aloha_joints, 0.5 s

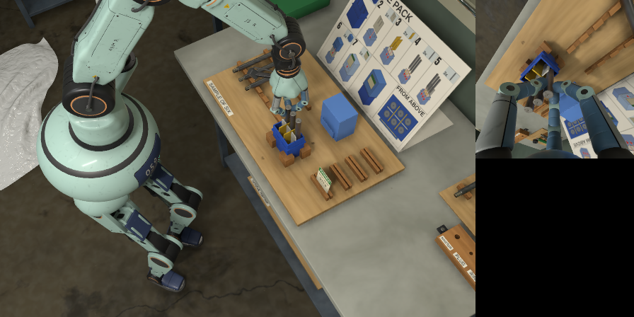R joints -26 21 112 -6 38 -33, 407 202 957, 5 2 -100, 44 90 4, 7, tips 0 -22 146, 5 2 145, -8 3 145. Torso joints 286. Base. Camera 619 -594 2067, -22 47 -86, 94 34 -6
[-0.455, 0.372, 1.950, -0.100, 0.660, -0.584, 0.05, 0.000, -0.022, 0.146, 0.005, 0.002, 0.145, -0.008, 0.003, 0.145, 0.286, 0.000, 0.000, 0.000]

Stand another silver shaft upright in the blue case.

[-0.455, 0.371, 1.950, -0.100, 0.661, -0.583, 0.17, 0.000, -0.039, 0.149, 0.010, 0.005, 0.144, -0.012, 0.005, 0.145, 0.286, 0.000, 0.000, 0.000]
